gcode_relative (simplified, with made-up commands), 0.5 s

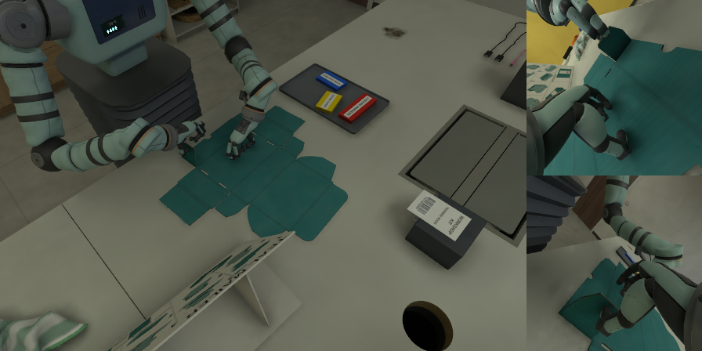R 385 -66 805, 0 28 -96, 1 96 28, 28, tips 13 11 91, 13 67 91, 5 37 63. L 476 21 751, 10 -1 -100, 1 100 -1, 26, tips 13 -12 90, 13 -66 91, 5 -37 63. Base. Camera 953 -413 1470, -41 45 -79, 76 65 -3

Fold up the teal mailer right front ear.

T1 G91 G1 X0.2 Y36.1 Z-42.8 A-2.6 B-0.2 C-0.4 S28.2
T1 M100 (thumb) -0.1 -0.4 -1.1
T2 G91 G1 X0.0 Y0.0 Z0.0 A0.0 B0.0 C0.0 S37.4
T2 M100 (index) 0.0 -1.2 0.0
